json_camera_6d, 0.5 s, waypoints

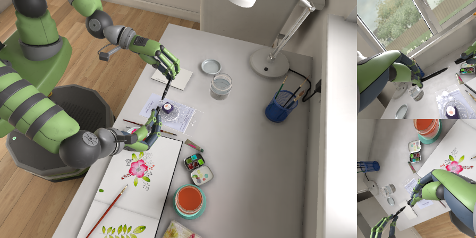R -75 -11 657, 34 -67 66, 31 74 60, 3, tips 17 36 146, 24 54 144, 7 53 146. L -30 -143 722, 54 55 64, -77 2 64, 7, tips 16 -34 147, 23 -55 145, 7 -55 144. Camera 741, 1 -49 -87
{"right": {"position": [-0.075, -0.011, 0.657], "rotation": [0.888, -0.001, -0.460, 0.311, 0.738, 0.599], "gripper": 0.003, "thumb": [0.017, 0.036, 0.146], "index": [0.024, 0.054, 0.144], "middle": [0.007, 0.053, 0.146]}, "left": {"position": [-0.030, -0.143, 0.722], "rotation": [-0.333, 0.837, -0.434, -0.771, 0.023, 0.637], "gripper": 0.007, "thumb": [0.016, -0.034, 0.147], "index": [0.023, -0.055, 0.145], "middle": [0.007, -0.055, 0.144]}}

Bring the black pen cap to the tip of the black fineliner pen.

{"right": {"position": [-0.068, -0.025, 0.665], "rotation": [0.891, -0.011, -0.454, 0.313, 0.739, 0.596], "gripper": 0.000, "thumb": [0.018, 0.046, 0.145], "index": [0.023, 0.047, 0.142], "middle": [0.007, 0.049, 0.144]}, "left": {"position": [-0.030, -0.143, 0.722], "rotation": [-0.339, 0.832, -0.440, -0.769, 0.025, 0.639], "gripper": 0.000, "thumb": [0.017, -0.039, 0.147], "index": [0.023, -0.053, 0.144], "middle": [0.006, -0.053, 0.143]}}
